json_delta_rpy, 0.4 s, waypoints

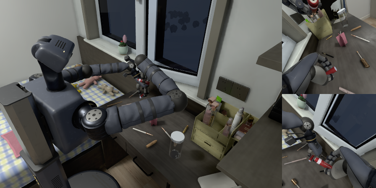R 555 -82 269, 1 11 -99, 99 17 3, 11, tips 14 32 124, 24 58 125, 6 59 125, -10 43 56, -22 42 51. L 616 -8 94, -9 -6 -99, -14 99 -4, 12, tips 15 -32 125, 23 -59 126, 6 -59 125, -10 -42 56, -22 -42 51. Base. Camera -239 -703 880, 63 52 -57, 64 -77 0

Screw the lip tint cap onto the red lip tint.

{"right": {"position": {"x": -3.9, "y": 23.4, "z": -4.9}, "rotation": {"roll": 4.8, "pitch": 18.4, "yaw": -13.0}, "grip": 0.00, "thumb": {"thumb_x": 1.7, "thumb_y": 16.8, "thumb_z": -5.7}, "index": {"index_x": -1.6, "index_y": -8.6, "index_z": -3.2}, "middle": {"middle_x": -0.4, "middle_y": -7.2, "middle_z": -3.3}, "ring": {"ring_x": -0.1, "ring_y": 0.3, "ring_z": -0.2}, "little": {"little_x": 0.7, "little_y": -0.8, "little_z": 0.6}}, "left": {"position": {"x": 12.1, "y": 13.4, "z": 39.3}, "rotation": {"roll": -2.8, "pitch": 5.1, "yaw": 30.8}, "grip": 0.00, "thumb": {"thumb_x": 1.7, "thumb_y": -17.6, "thumb_z": -5.5}, "index": {"index_x": -1.3, "index_y": 8.3, "index_z": -2.7}, "middle": {"middle_x": -0.4, "middle_y": 7.9, "middle_z": -3.4}, "ring": {"ring_x": -0.1, "ring_y": -0.2, "ring_z": -0.1}, "little": {"little_x": 0.6, "little_y": 0.8, "little_z": 0.6}}}
